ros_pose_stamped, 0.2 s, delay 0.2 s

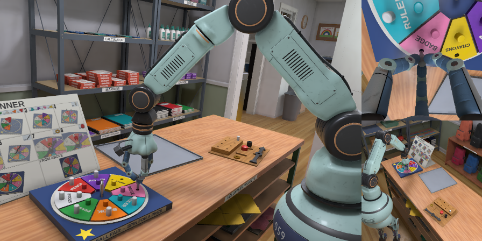R 457 -237 78, 0 -5 -100, 19 -98 5, 8, tips 0 -12 146, 11 6 146, -11 6 146. Base. Camera 570 582 502, -26 -93 -27, -97 24 10
pose: {position: {x: 0.4569, y: -0.2369, z: 0.0775}, orientation: {x: 0.995, y: 0.094, z: -0.001, w: 0.026}}
gripper: {position: 0.0081}
thumb: {thumb_x: 0.0000, thumb_y: -0.0115, thumb_z: 0.1459}
index: {index_x: 0.0105, index_y: 0.0062, index_z: 0.1456}
middle: {middle_x: -0.0108, middle_y: 0.0060, middle_z: 0.1458}
base: {forward: 0.0000, left: 0.0000, turn_left: 0.000}

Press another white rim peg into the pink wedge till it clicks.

pose: {position: {x: 0.4579, y: -0.2369, z: 0.0614}, orientation: {x: 0.995, y: 0.094, z: -0.001, w: 0.026}}
gripper: {position: 0.0000}
thumb: {thumb_x: 0.0000, thumb_y: 0.0016, thumb_z: 0.1389}
index: {index_x: -0.0056, index_y: -0.0034, index_z: 0.1349}
middle: {middle_x: 0.0069, middle_y: -0.0042, middle_z: 0.1348}
